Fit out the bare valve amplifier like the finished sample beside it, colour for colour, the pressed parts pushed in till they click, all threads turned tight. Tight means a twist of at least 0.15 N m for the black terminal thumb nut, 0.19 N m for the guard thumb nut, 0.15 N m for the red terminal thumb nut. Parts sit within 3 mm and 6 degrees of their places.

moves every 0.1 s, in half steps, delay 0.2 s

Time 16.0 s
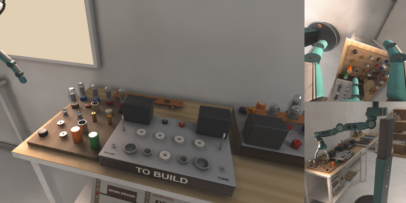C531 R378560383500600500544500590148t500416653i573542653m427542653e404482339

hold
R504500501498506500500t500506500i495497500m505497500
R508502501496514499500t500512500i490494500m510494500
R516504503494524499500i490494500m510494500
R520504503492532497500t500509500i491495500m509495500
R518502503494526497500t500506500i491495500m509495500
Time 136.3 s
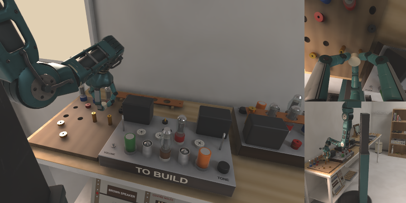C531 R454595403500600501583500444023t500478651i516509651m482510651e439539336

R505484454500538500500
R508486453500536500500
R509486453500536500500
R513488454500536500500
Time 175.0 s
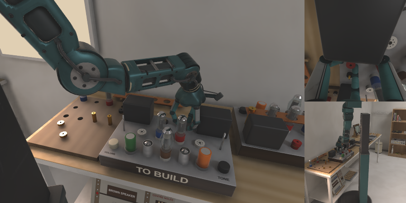C531 R533600385500600500439500421032t500477652i520512653m477513653e465532340

R488500514m505497499
R467500493m501499500
R454498481
R455502479
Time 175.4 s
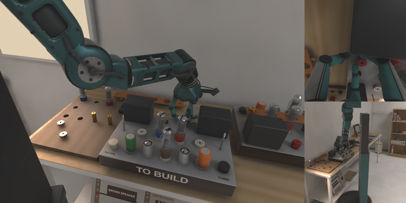C531 R532600391501600500439500421030t500476652i521512653m480512653e466531343

R475500482i495497498
R505500479i498499499
R530502474
R541502472
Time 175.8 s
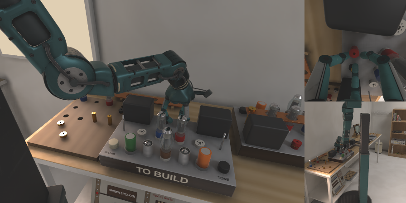C531 R525600387501600500439501421030t500476652i520512653m480512653e458535339

R539502474t500504499
R525500494t500505499
R513498522
R504500541t500501500
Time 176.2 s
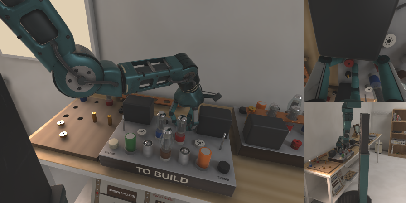C531 R532600383500600500439500421030t500476653i520512652m480512653e462533339

R504498551t500499500
R500500538t500499500m504498498
R487500516m505497498
R469500493m501499499
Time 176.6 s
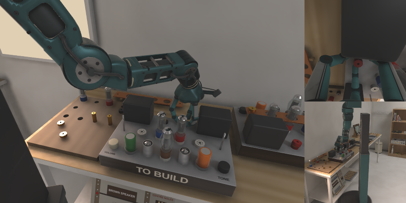C531 R533600390500600500439500421031t500477653i520512652m478513654e466531343

R454498481
R455500479
R473500481
R505502479
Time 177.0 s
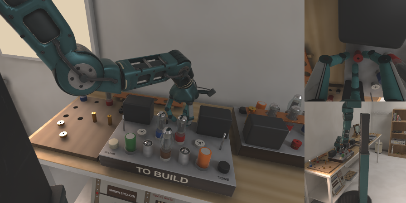C531 R527600389500600500439500421032t500476653i523514653m480512652e461533341

R530502474
R541502472
R539502474t500504499
R525500494t500505498
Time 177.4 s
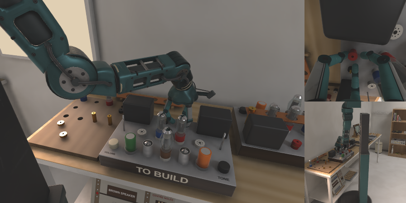C531 R529600385501600501439501421033t500472654i520512652m480512652e460534339

R513498522t500502499
R506500541
R504498551
R500500538
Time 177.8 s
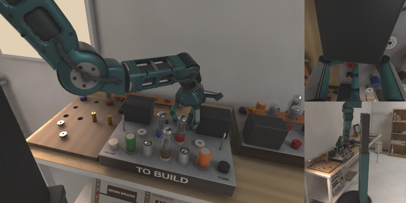C531 R533600385500600500439500421032t500477652i520512652m477513653e465532340

R487500516m505497499
R469500493m502499500
R454498481
R455500477m499500500
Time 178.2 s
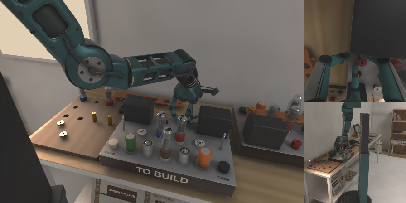C531 R532600391501600500439500421030t500477652i521512653m480512652e466531343

R473500481
R505502479
R530502474
R541502472
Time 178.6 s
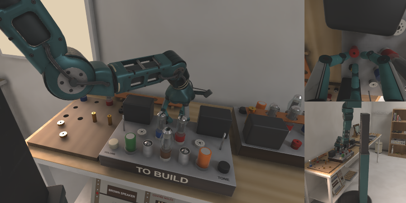C531 R525600387501600500439501421030t500477652i521512653m480512652e458535339

R543502470
R530500491t500505499
R517498519500502500500
R506498541t500501500
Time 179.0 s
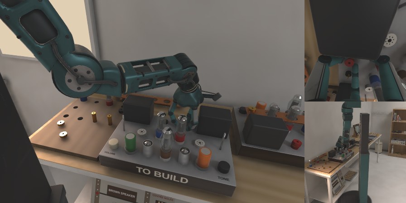C531 R532601383500600500439500421031t500476652i520512652m480512652e462533339

R502498553t500499500
R498496552m503498499
R488502522
R470502495
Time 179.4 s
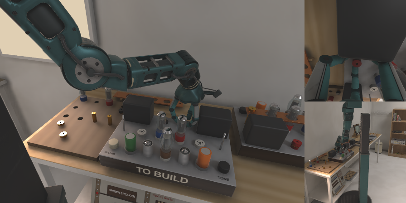C531 R533600390500600500438500421032t500477652i520512652m477514653e467531343

R454500481
R453502474
R471500479i495497498m500500501
R503500478
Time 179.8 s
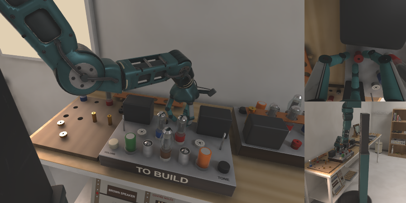C531 R527600389500600500438500421033t500476652i524514653m480512652e461533341

R527502480
R532502493t500502500
R525500506498500500500t500504499
R511500508t500504499
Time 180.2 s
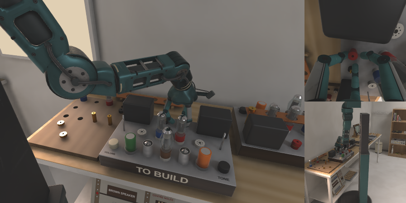C531 R528600386500600501439500421032t500473653i520512652m480512653e460534339

Rt500501500
R495500503
hold
Ri500500501
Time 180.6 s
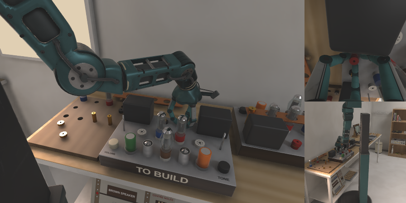C531 R530600387500600500438500421029t500477652i520512652m480512653e463533341

hold
hold
hold
hold
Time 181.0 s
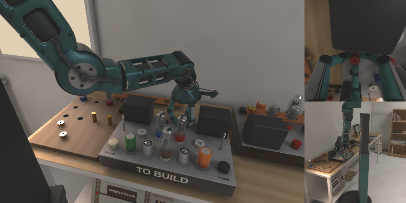C531 R530600387500600500438500421030t500477653i520512653m480512653e463533341

hold
hold
hold
R500500500500476500500
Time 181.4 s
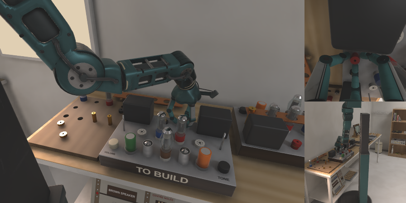C531 R530600387500600500438500421030t500477653i520512653m480512653e463533341

R500500500500458500500t500503500i497498500m503498500
R502498500500468500500t500505500i495497500m505497500
Rt500505500i495497500m505497500
Rt500505500i495497500m506497500
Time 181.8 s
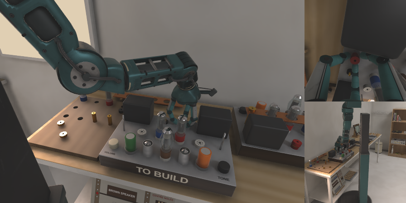C531 R530600387500600500454500411027t500478653i519511653m481511653e464532341

Rt500501499i494497499m501499499
Rt500505498i493496497m507496497
Rt500515492i482489488m519489488
Rt500519490i477487484m525486484
R498500500500504500500
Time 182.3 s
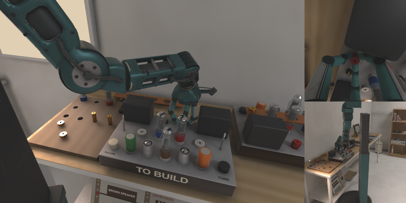C531 R530600387500600500456500410019t500481653i515508653m484509653e465532341

R498498500500522500500i479488486
R498498500500544500500
R498498500500554500500t500519490i476486483m526485482
R498498500500554500500t500516492i480489487m522487486
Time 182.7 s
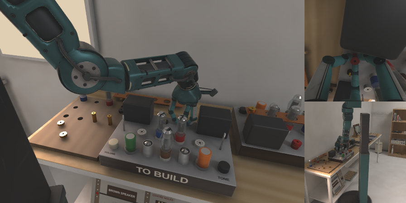C531 R531600387500600500446500416017t500483652i514508652m485509653e464532341

R498498502500536500500t500505498i493496497m508495497
R498498502500514498500t500499500i501500500m499500500
R500498502500482498500t500499500i501501500m499501500
R500500500500456500500t500499500i501501500m498501500
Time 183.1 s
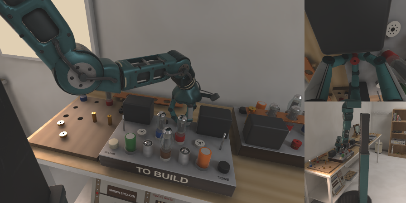C531 R530600387500600499424499435018t500482652i514508653m485509653e462533341

R500500500500444500500t500499499i501501499m498501499
R500500500500446500500t500497499i503502499m496502499
R500500500502466500500t500497499m497502500
Ri502501500
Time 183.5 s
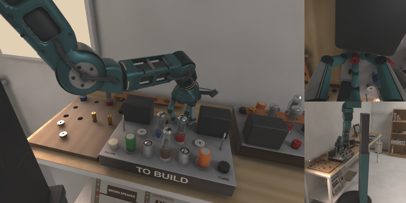C531 R530600387500600499447500415023t500480652i516509652m483510652e463533341

Ri502501500
Rt500501501i499499501m502499500
Rt500502501i497498501m505497500
Rt500503501
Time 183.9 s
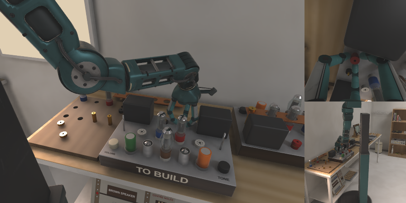C531 R530600387500600500456500410028t500477651i519511652m480512653e465532340

Rt500504501i495497500m505497500
Rt500505500i495497499m501500499
Rt500505500i494497500
Rt500509495i488493493m513492493
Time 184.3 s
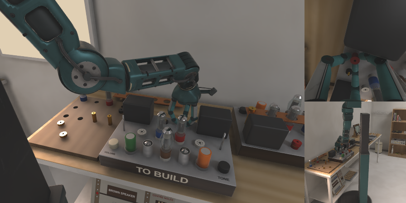C531 R530600387500600500456500410021t500480653i516509653m484509653e465532340

Rt500516491i479488486m523487487
R500500500500504500500t500518490i477487484m525486485
R500500500500522500500m523487486
R500498500500544500500
R500498500500554500500t500518491i476487484m524486485
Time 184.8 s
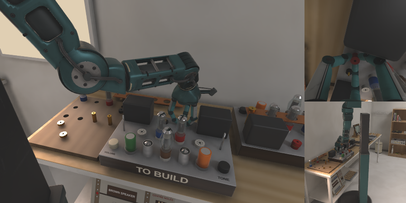C531 R530600387500600500455500411017t500482652i514508653m485509652e465532341

R498500500500552500500t500520489i474485481m527485482
R498498502500534500500t500522487i472484478m530483478
Rt500522486i471484477m532482476
Rm531482477
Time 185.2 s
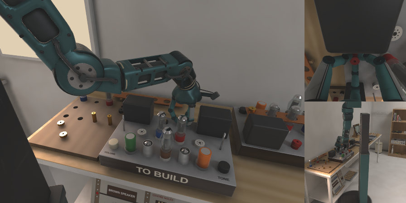C531 R531600387500600500428500431016t500483652i513507652m484509652e462533341

Rt500522487i471484478
Rt500517491i477488484m524486484
R498498502500504500500t500506498i492495496m509495496
Rt500499500i501500500m500500501
Rt500499500m499500500
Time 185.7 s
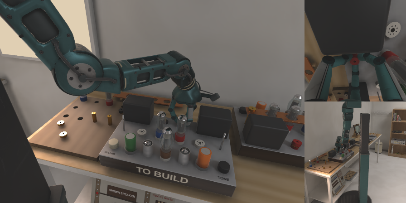C531 R531600387500600500424500435016t500483651i513507652m484509652e461533341

Rt500499500i501501500m499501500
Rt500499499i501501499m498501499
Rt500497499i502501499m497502499
Rt500497499i502501499
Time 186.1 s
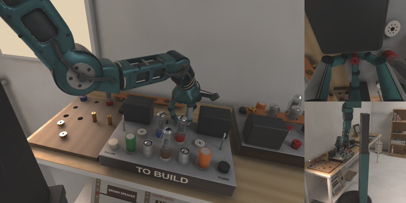C531 R530600387500600500423500436021t500481652i516509653m483510653e461533341

Rt500498500m498501500
Rt500500501i502501500
R500500500t500500501i503501501
Rt500499501
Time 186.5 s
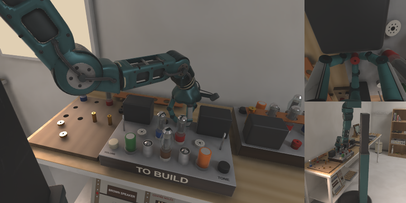C531 R530600387500600500423500436027t500478651i518510652m480511652e461533341

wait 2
R500490500t500499500
R500476502
R497460506500496500500
R491448517500492500500t500497500i503502500m497502500
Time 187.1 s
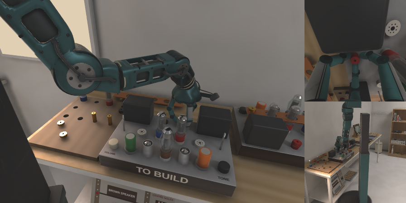C531 R530600387500600500423500436029t500477652i520511653m480511652e461533341

R479448541500482500500
R467458566500474500500
R453472582500470500500
R440484584500470500500
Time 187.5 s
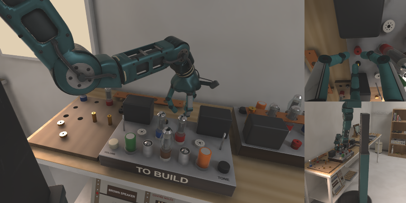C531 R528590391500600500428500431033t500475652i522513653m478513652e461533342

R430496574500468502500
R422504560500464502500
R416512547500462500500
R413516541502462500500
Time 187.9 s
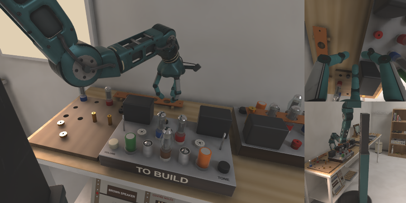C531 R516586409500600500446500416036t500474652i523513653m477513652e459532348

R407520536502464500500
R400524531500464502500
R397528522500466502500
R402532517502468500500
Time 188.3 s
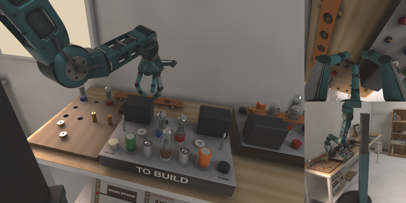C531 R498589418501600500471500404036t500474652i523513653m477513652e452534349

R414534509502472500500
R428534505500478502500
R445536499500486502500
R464534498
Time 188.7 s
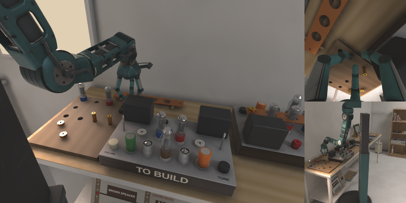C531 R477596422501600500495500400036t500474652i523513653m477513652e445536346

R482526497502498500500
R492518499
hold
R500502500
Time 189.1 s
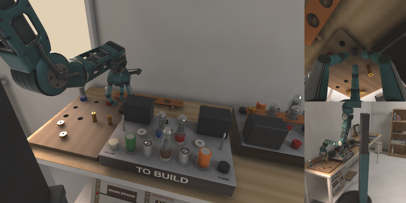C531 R468603422500600500501500400036t500474652i523513653m477513652e442537345

hold
hold
R502510500
R502522500
R500536502
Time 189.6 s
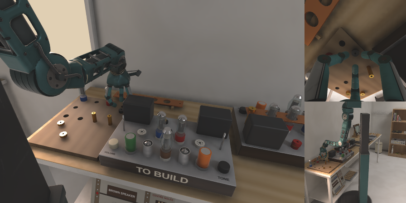C531 R468604422500600500501500400036t500474652i523513653m477513652e442537344

R500542502t500502500i497498500m502499500
R500534500t500505500i495497500m504498500
R500522500
R500510500500500500500t500505500i495497500m504498500
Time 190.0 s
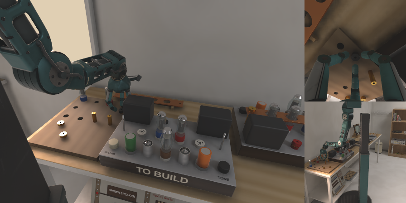C531 R468611423500600500501500400035t500474652i523513653m477513652e443536346

Rt500505500i495497500m504498500
Rt500505500i495497500m504498500
Rt500505500i495497499m504498500
Rt500501500i498499499m501500500
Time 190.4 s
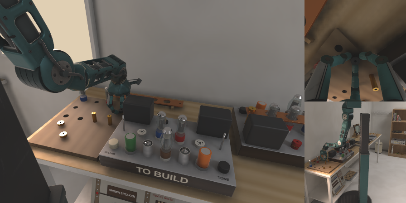C531 R468614422500600500501500400023t500480652i517510653m482511652e443536347

Rt500506497i490495495m509495496
Rt500512493i483490489m517490490
Rt500517491i478487486m522487486
R500498500
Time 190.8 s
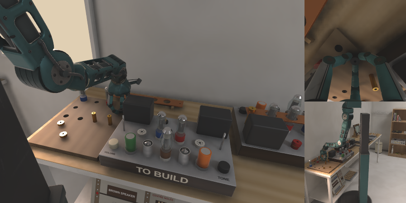C531 R468613422500600500501500400019t500482653i515509653m483510653e443536347

R500490500t500515492
R502480500i480489488
R510462502500498500500
R524446504
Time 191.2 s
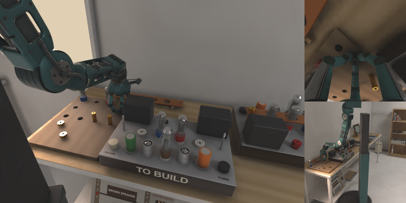C531 R468613422500600500502500400016t500484652i513508652m484509652e443536347

R546436503500496500500
R564430502500492500500
R577430500498490500500
R582436493498488500500
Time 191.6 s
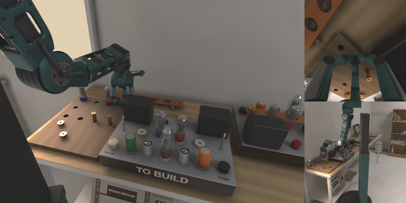C531 R473602423500600500503500400016t500484651i513508652m484509652e444536347

R586442483500482500500
R585446473500478500500
R585452463500476500500
R582460454498474500500
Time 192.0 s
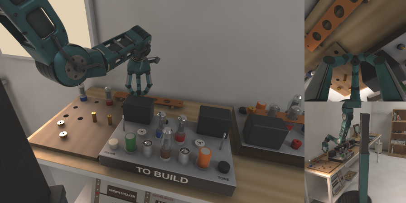C531 R491588421500600500513500401016t500484651i513508652m484509652e453533351

R573476447498472500500
R560494441500474500500
R541516432500476500500
R525534429498478500500
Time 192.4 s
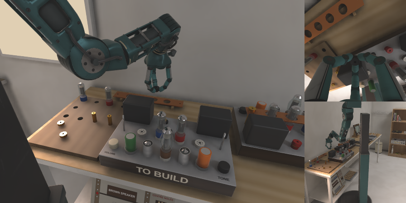C531 R508580411501600500532500405016t500484651i513508652m484509652e464529351

R514546435498480500500
R508548449500484500500
R503546466
R501542480498496500500i480490488
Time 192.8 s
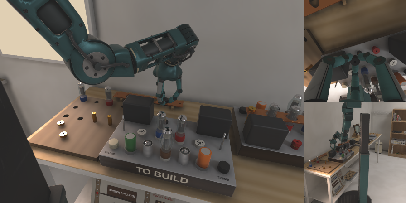C531 R515586397500600500547500412016t500484651i513508652m484509652e467530346

R501530492
R500518498i480490488
R500508500i480490488
Ri480490488
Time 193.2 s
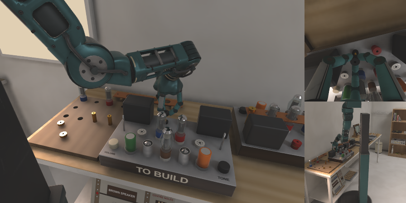C531 R515595392500600500552500414016t500484651i513508652m484509652e467530344

Ri480490488
Ri480490488
Ri480490488m522487486
Ri480490488
Ri480490488
Ri480490488
R500500500i480491488
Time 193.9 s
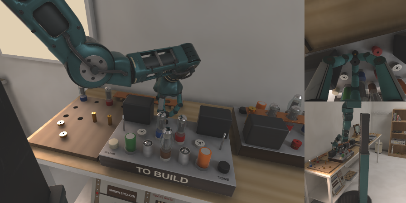C531 R515596392500600500551500414016t500484651i513508652m484509652e467530344

R500504500i480491488
R502510502i480491489
R502512502i480491489
R500510500i480491489
R500508500i480491488
R500508500i480491488
